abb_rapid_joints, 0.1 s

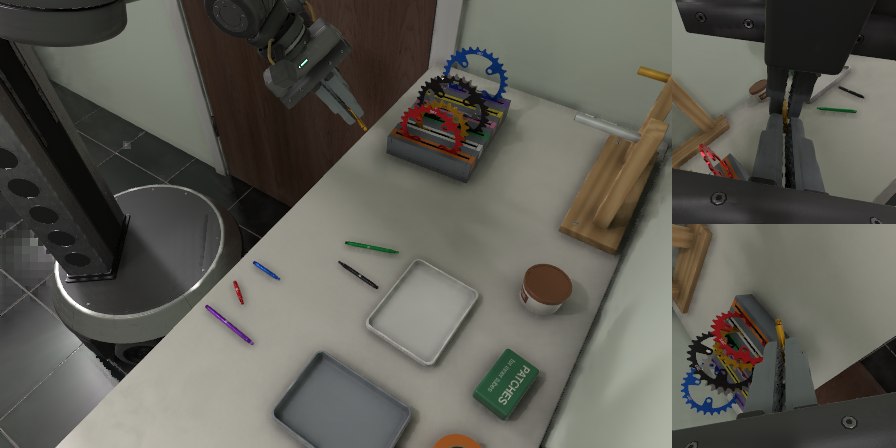R joints 92 48 -107 116 -66 -43 50, 580 -335 141, 61 -12 -79, -78 -26 -57, 5. L joints 39 -15 -54 61 -16 -11 164, 573 -302 136, 42 -89 -18, -73 -21 -64, 5. Torso joints 759. Camera 527 -906 594, 3 63 -78, 100 -8 -3
T_ROB_R: MoveAbsJ [91.7,47.9,-107.3,116.0,-65.5,-43.3,50.4], vmax, fine, tool0;
T_ROB_R: g_MoveTo 4.8;
T_ROB_L: MoveAbsJ [39.4,-14.8,-54.1,61.0,-16.2,-10.6,163.9], vmax, fine, tool0;
T_ROB_L: g_MoveTo 4.7;
Set_torso [759.2];

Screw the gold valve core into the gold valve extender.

T_ROB_R: MoveAbsJ [91.7,47.9,-107.2,116.0,-65.5,-43.3,50.4], vmax, fine, tool0;
T_ROB_R: g_MoveTo 0.0;
T_ROB_L: MoveAbsJ [39.5,-14.8,-54.3,61.1,-16.3,-10.8,163.7], vmax, fine, tool0;
T_ROB_L: g_MoveTo 0.1;
